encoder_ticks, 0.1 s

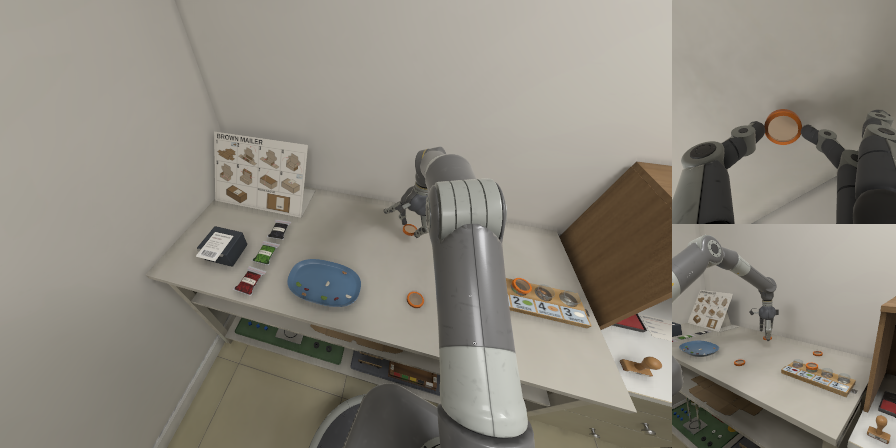R joints -30 52 -16 67 -7 74 -66, 704 252 70, 0 0 -100, 52 86 0, 49, tips 0 -38 176, 30 112 167, 0 34 178, -30 112 166. Torso joints 695. Base. Camera 10 196 764, 60 33 -73, 48 -88 0
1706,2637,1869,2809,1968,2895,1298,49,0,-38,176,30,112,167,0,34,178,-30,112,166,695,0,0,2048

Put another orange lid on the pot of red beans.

1730,2583,1869,2877,1969,2870,1273,34,0,-35,175,30,117,163,0,29,177,-30,110,168,695,0,0,2048
